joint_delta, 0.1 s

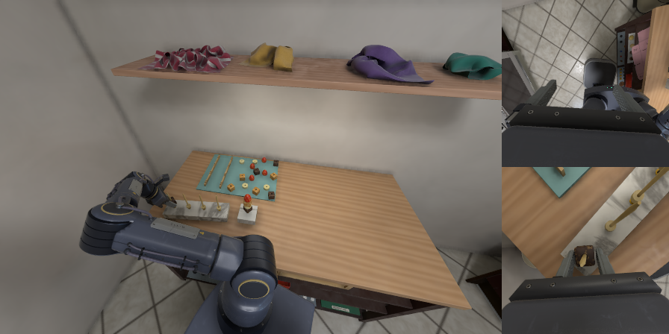R joints -24 78 -71 68 30 62 88, 570 -335 883, -13 -34 -93, -93 37 0, 40. L joints -12 3 6 78 -20 105 13, 370 247 1284, 0 0 -100, 0 -100 0, 110. Torso joints 557. Base. Head -64 43. Camera 9 -73 1576, 32 -65 -69, -90 -44 0

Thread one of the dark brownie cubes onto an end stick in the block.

R519432534527529491443500 B500500500
